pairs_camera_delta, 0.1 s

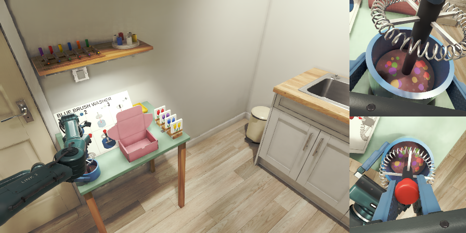R -447 188 1045, 1 81 58, 99 9 -15, 28. L -455 277 1106, 83 15 54, 40 52 -75, 108. Base. Camera 900, -1 -81 -58

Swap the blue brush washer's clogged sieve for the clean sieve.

R: position x=-2 y=+0 z=+3 rotation rx=-0.1 ry=-25.9 rz=-18.0 grip=-10 | L: position x=+1 y=+1 z=+0 rotation rx=+0.3 ry=+0.1 rz=+0.3 grip=-10 | base forward=+0 left=+0 turn_left=+0.0
